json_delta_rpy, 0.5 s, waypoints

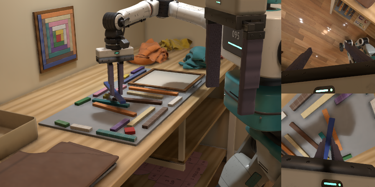R 482 -267 72, 0 0 -100, 99 17 0, 20. L 370 450 301, 0 0 -100, 0 -100 0, 128. Base. Camera 620 998 507, -17 -93 -33, -98 19 -2

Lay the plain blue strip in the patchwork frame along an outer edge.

{"right": {"position": {"x": -164.0, "y": -105.6, "z": 1.1}, "rotation": {"roll": -0.3, "pitch": 0.7, "yaw": -25.1}, "grip": 0.11}, "left": {"position": {"x": -0.4, "y": 0.2, "z": 0.4}, "rotation": {"roll": 0.1, "pitch": 0.0, "yaw": 0.0}}}
